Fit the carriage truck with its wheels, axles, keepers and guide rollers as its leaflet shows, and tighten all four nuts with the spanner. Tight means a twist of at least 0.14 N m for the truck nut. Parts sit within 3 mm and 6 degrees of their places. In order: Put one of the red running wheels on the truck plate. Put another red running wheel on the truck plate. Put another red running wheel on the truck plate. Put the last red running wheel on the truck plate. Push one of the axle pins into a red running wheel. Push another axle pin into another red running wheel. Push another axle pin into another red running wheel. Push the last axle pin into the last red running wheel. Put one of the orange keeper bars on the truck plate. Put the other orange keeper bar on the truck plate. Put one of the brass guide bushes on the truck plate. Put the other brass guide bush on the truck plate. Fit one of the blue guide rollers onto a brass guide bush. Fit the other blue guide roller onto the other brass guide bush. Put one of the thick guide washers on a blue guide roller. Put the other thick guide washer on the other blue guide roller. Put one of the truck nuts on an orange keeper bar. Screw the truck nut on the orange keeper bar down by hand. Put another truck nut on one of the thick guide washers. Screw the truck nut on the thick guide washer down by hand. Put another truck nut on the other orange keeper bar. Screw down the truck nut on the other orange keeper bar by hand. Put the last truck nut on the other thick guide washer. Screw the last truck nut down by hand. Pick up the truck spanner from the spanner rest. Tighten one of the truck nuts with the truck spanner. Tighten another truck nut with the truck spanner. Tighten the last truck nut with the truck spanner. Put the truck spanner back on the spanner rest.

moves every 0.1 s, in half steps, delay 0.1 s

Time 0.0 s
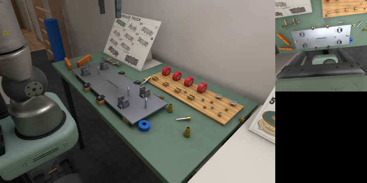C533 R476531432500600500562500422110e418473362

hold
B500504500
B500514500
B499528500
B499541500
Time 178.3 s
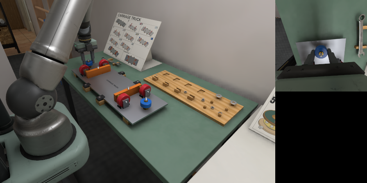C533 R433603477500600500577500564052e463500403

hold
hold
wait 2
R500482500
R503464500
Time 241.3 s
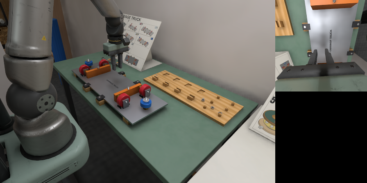C533 R483593437500600500431500428026e451479373

R589502450500462500500
R589502450500462500500
R589504450500462500500
R589504450499462499500
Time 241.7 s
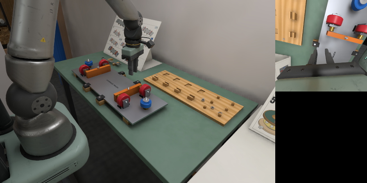C533 R503593426499600500455500411026e458480371

R587502451500462497500
R587504451500462500500
R589506450500462500500
R589508450500462500500
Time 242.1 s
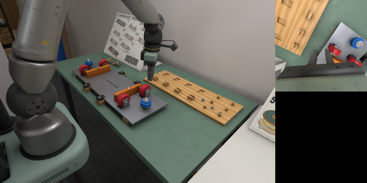C533 R523594415499600500483500402026e467483369

R587506448500462500500
R589506450500462497500
R589508450500462497500
R587508451500464500500e559528477
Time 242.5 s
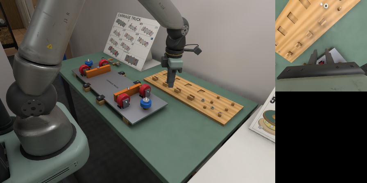C533 R543596404500600500512500401026e479488366

R587508451500464500500
R589508450500462500500
R587510451500462500500
R589510450499462499500
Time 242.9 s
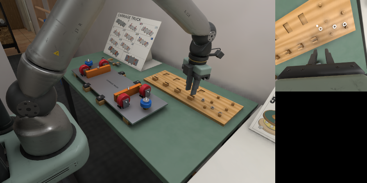C533 R563597393499600500540500408026e492496360

R586508450500462497500
R583508453501466499500
R566516461500472500500
R545526474500478500500
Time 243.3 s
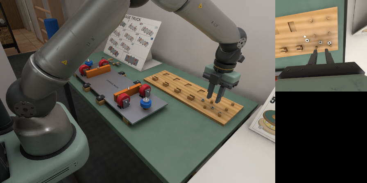C533 R582599382499600500564500423026e504506355

R524530487
R511530494
R503520500
hold
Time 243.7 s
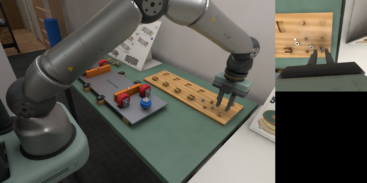C533 R586606379499600500569501428026e508511355

hold
hold
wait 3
R500506500500508500500
R500510500500516500500
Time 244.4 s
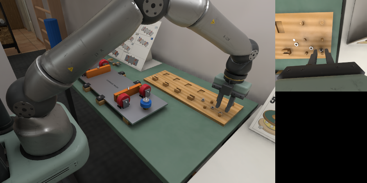C533 R586606379500600500568500427026e508511355

R500516500500512500500
R500520500500506500500
R500522500
R500518500
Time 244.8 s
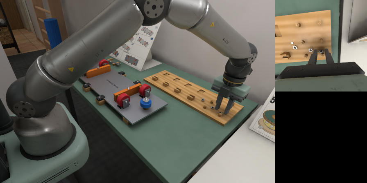C533 R586610379499600500562500422026e509512356

R500510500
hold
hold
R500500500499500499481
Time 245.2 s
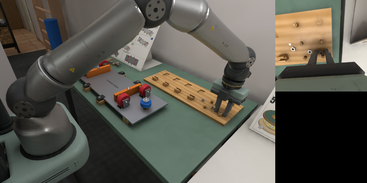C533 R586612379499600500562500422026e509513356

hold
R500498500500500500500
hold
hold
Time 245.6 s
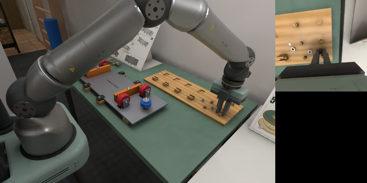C533 R586612379500600500562500422012e509513356

hold
R500490500
R500480500
R500472500
R496470501500498500500
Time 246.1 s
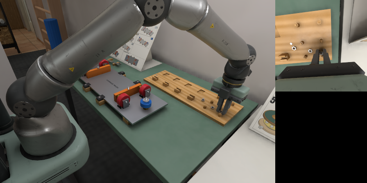C533 R586609379500600500562500422012e508511356

R482472502500490500500
R463476503500482500500
R446482503500474500500
R434484502500468500500
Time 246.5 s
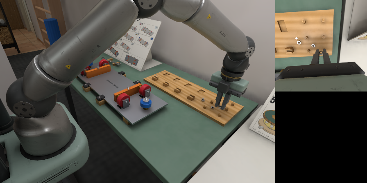C533 R581603380500600500570500428012e502504354

R429484504501464501500
R429484504500464503500
R429486504499464501500
R429486504500464500500
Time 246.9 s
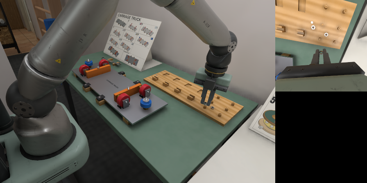C533 R565600380500600500587500450012e491494351

R428484505500464500500
R428484505499466501500
R429484504500466503500
R429486504501464501500
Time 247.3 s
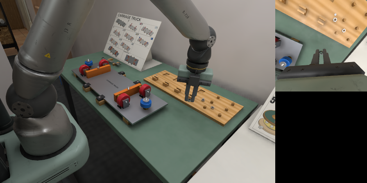C533 R549596381500600500597500476012e480486349

R429486504500464500500
R428484505499464501500
R428484505499464501500
R429486504500466500500
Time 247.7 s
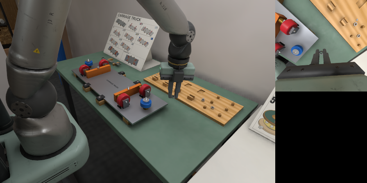C533 R533593382500600500600500504012e467480348

R429486504501466501500
R431486505501464501500
R438492503499466501500
R449500503499472501500
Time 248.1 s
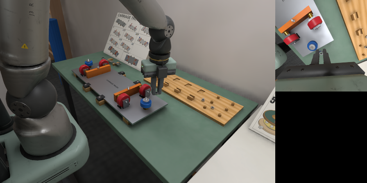C533 R517590383500600500595500531012e453476348

R469512503501484501500
R486520500
R496516499
R500504500
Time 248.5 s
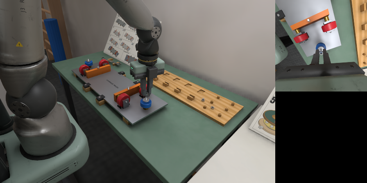C533 R511593383500600500592500540012e452475348

hold
hold
hold
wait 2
R500506500
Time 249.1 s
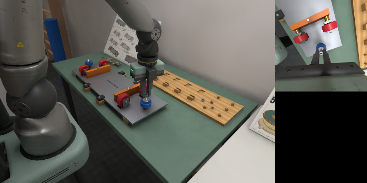C533 R511593383500600500592500540012e452475348

R500512500
R500512500
R500510500
R500510500
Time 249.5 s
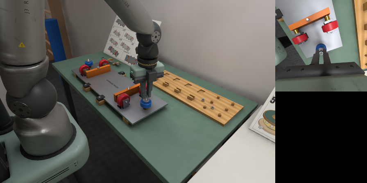C533 R511595383500600500592500540012e454476348

R500510500
hold
hold
hold
R501502499499536499500
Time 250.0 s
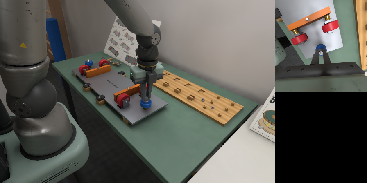C533 R511596383500600500592500540012e455476348

R503502500499572499500
R503502500500588500500
R504502499500598500500
R504502499500602500500
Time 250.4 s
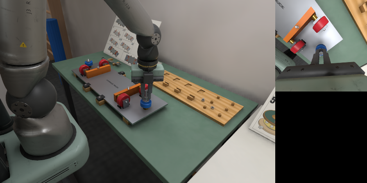C533 R512596383500600500599500487012e455476350

R503502497500602500500
R503502497500602500500
R503502497500602500500
R501500496500602500500
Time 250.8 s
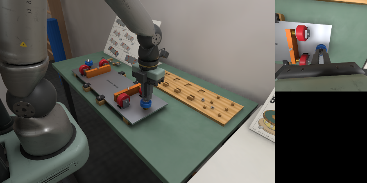C533 R512596383500600500561500421012e455476351

R501500496500602500500
R500500497500602500500
R500500497500600500500
R500500497500600500500
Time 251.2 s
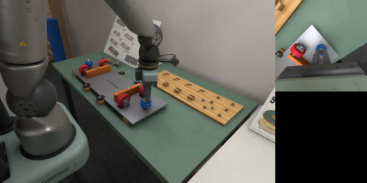C533 R513596382500600500487500401012e454476352

R500500497500600500500
R499500499500602500500
R499500499500602500500e499500496
R499500499500600500500
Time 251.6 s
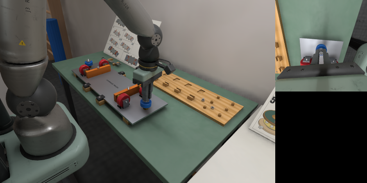C533 R512596382500600500421500438012e453476352

R497500500500600500500
R497500500500602500500
R497500500500598500500
R499500501500580500500
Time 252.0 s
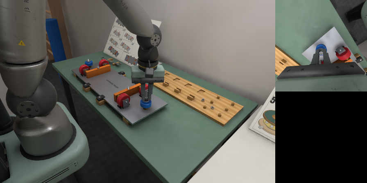C533 R512596382500600500401500511012e452476352

R499500501500560500500
R500500500500544500500
R500500500500530500500
R500500500500516500500
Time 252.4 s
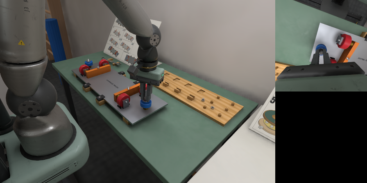C533 R511596382500600500415500552012e452476353

hold
hold
R500500500500500500510
hold
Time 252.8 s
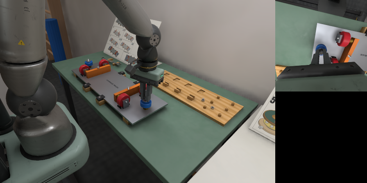C533 R511596382500600500417500556012e452476353

hold
hold
R500500500500494500500
R500500500500466500500
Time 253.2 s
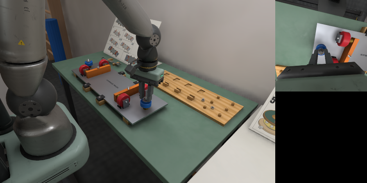C533 R511596382500600500416500554022e452476353

R501500501500432500500
R501500501500410500500
R500500500500398500500
R500500500500392500500
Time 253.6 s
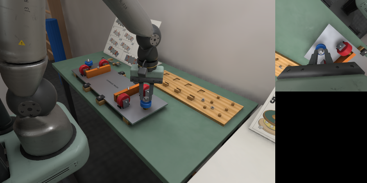C533 R511596382500600500400500493022e452476352

R500500500500390500500
R500500500500392500500
R500500500500392500500
R501500501500392500500
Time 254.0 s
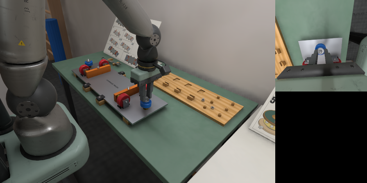C533 R511596382500600500439500421022e453476352

R501500501500392500500
R500500500500392500500
R500500500500392500500
R500500500500392500500
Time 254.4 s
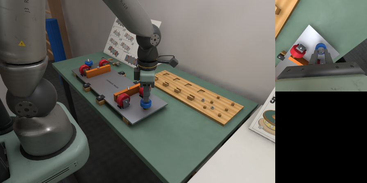C533 R512596382500600500518500402022e453476351

R500498500500392500500
R500500500500392500500e507500490
R500500500500392500500
R500500500500392500500
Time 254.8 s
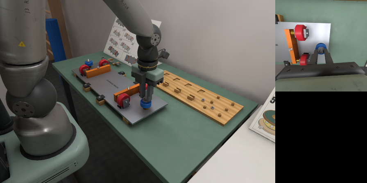C533 R512596382500600500585500447022e454476349

R500500503499392499500
R501500501499392499500
R500500500500392500500
R500500500500392500500
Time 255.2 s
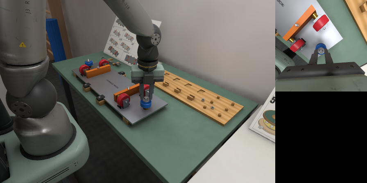C533 R512596382500600500596500528022e454476349

R500500500500392500500
R500500500500392500500
R500500500500396500500
R500500500500414500500
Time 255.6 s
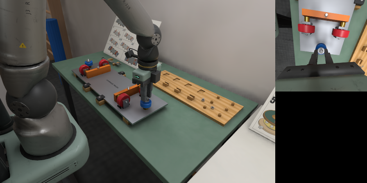C533 R512596382500600500545500589022e455476347

R500500500500436500500
R500500500500456500500
R500500500500472500500
R500500500500486500500
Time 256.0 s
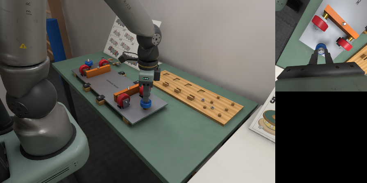C533 R512596382500600500509500600022e456476347

hold
hold
R500500500500500500484
hold
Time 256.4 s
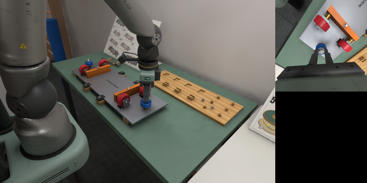C533 R512596382500600500507500600012e456476347

hold
hold
R500500500500506500500
R500500500500534500500
R500500500500568500500
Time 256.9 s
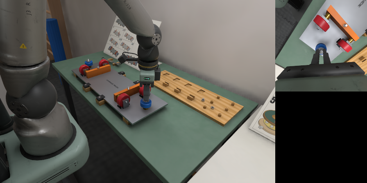C533 R512596382500600500512500599012e456476347

R500500500500590500500
R500500500500602500500
R500500500500608500500
R500500500500608500500
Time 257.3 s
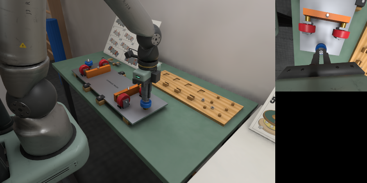C533 R512596382500600500574500567012e455476349

R500500500500608500500
R500500500500608500500
R500500500500608500500
R500500500500608500500
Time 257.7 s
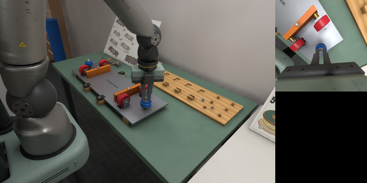C533 R512596382500600500599500489012e454476350

R500500500500608500500
R500500500500608500500
R500500500500608500500
R500500500500608500500e501500499
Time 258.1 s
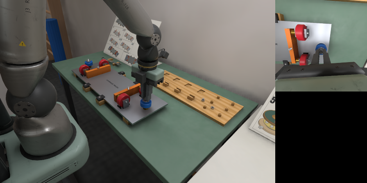C533 R512596382500600500559500419012e453476351

R500500500500608500500
R500500500500608500500
R500500500500608500500
R500500500500610500500
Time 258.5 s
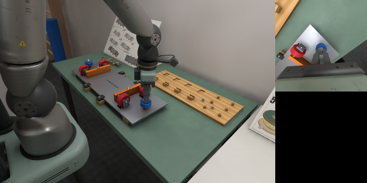C533 R512596382500600500479500402012e453476351

R500500500500608500500
R500500500500608500500
R500500500500608500500
R500500500500608500500
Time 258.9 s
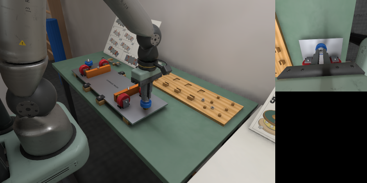C533 R512596382500600500413500450012e453476353

R500500500500608500500
R500500500500604500500
R500500500500586500500
R500500500500562500500
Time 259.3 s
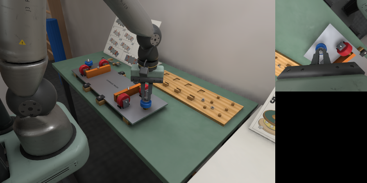C533 R512596382500600500404500527012e453476354

R500500500500544500500
R500500500500530500500
R500500500500516500500
hold
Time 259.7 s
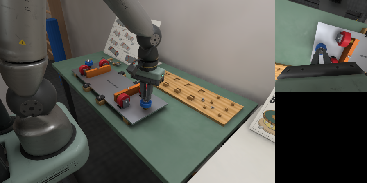C533 R512596382500600500417500555012e452476354

hold
R500500500500500500510
hold
hold
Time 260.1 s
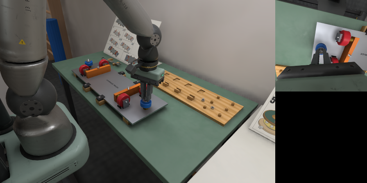C533 R512596382500600500417500556022e452476354

hold
R500500500500494500500
R500500500500464500500
R500500500500432500500
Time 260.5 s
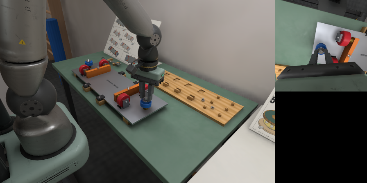C533 R512596382500600500411500546022e453476354

R500500500500410500500
R500500500500398500500
R500500500500392500500
R500500500500392500500
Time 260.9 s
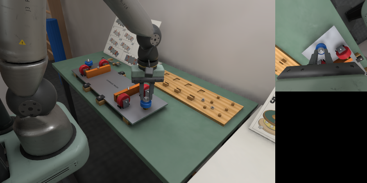C533 R512596382500600500404500472022e453476353

R500500500500392500500
R500500500500392500500
R500500500500392500500e506502489
R500500500500392500500
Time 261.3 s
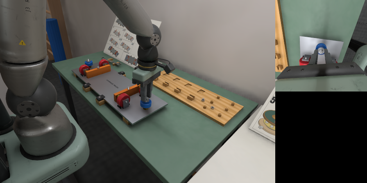C533 R512596383500600500457500410022e453476352

R501500499500392500500
R500500500500392500500
R500500500500392500500
R500500500499392501500
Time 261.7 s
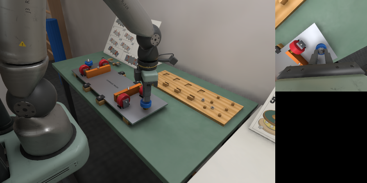C533 R512596382500600500538500407022e454476350

R500500500499392501500
R500500500500392500500
R500500500500392500500
R500500500500392500500
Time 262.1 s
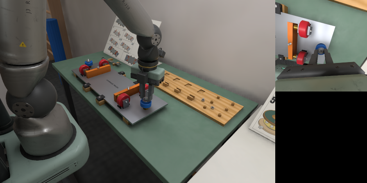C533 R512596382500600500594500466022e454476350

R500500500500392500500
R499500499500390500500
R500500500500392500500
R500500500500392500500
